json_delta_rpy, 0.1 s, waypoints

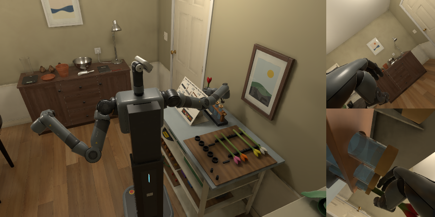R 503 -711 186, 96 -18 -21, 18 98 -1, 26, tips 17 26 123, 25 68 125, 6 68 124, -13 40 66. L 215 580 294, 58 -1 -82, -82 1 -58, 45, tips 17 -16 123, 26 -77 124, 6 -77 124, -13 -41 67. Base. Camera -1116 154 1186, 80 -21 -56, -25 -97 0

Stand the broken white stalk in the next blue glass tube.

{"right": {"position": {"x": -40.2, "y": 8.4, "z": 2.2}, "rotation": {"roll": 0.6, "pitch": -0.2, "yaw": -0.1}, "grip": 0.26, "thumb": {"thumb_x": -0.1, "thumb_y": -0.2, "thumb_z": 0.0}, "index": {"index_x": 0.4, "index_y": 0.0, "index_z": 0.1}, "middle": {"middle_x": 0.0, "middle_y": 0.1, "middle_z": 0.0}, "ring": {"ring_x": -0.1, "ring_y": 0.4, "ring_z": 1.0}}, "left": {"position": {"x": -0.3, "y": 0.1, "z": 0.0}, "grip": 0.48, "thumb": {"thumb_x": 0.3, "thumb_y": 0.2, "thumb_z": 0.0}, "index": {"index_x": 0.1, "index_y": 0.3, "index_z": 0.0}, "middle": {"middle_x": 0.0, "middle_y": 0.7, "middle_z": -0.1}, "ring": {"ring_x": -0.2, "ring_y": 0.0, "ring_z": 0.1}}}
